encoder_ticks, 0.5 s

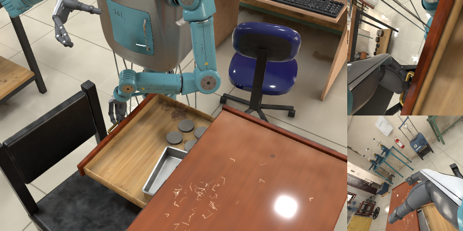R joints 89 16 -60 124 -142 74 -27, 455 117 539, 12 98 -14, 93 -16 -33, 96, tips 15 -12 123, 21 106 124, 4 106 125. L joints 17 21 -50 110 26 -73 -64, 344 51 11, 41 17 -90, 28 91 30, 0, tips 17 -31 123, 21 -45 123, 4 -49 123. Torso joints 266. Camera 1043 832 1110, -56 -40 -72, -56 83 -3
3056,2232,1367,3457,431,2893,1744,96,15,-12,123,21,106,124,4,106,125,2237,2285,1479,3302,2349,1217,1324,0,17,-31,123,21,-45,123,4,-49,123,266

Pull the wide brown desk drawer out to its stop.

3056,2233,1367,3457,431,2893,1744,96,15,-12,123,21,106,124,4,106,125,2239,2252,1473,3287,2330,1210,1322,0,16,-45,120,19,-36,120,4,-45,122,266
